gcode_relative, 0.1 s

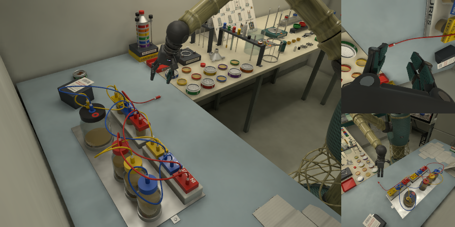R 849 -359 160, 27 -25 -93, 96 -4 29, 60. Camera 929 621 737, -10 -77 -63, -99 12 1

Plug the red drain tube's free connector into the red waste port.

G91 G1 X-0.6 Y-4.8 Z-5.5 A1.2 B3.4 C5.5 S60.4
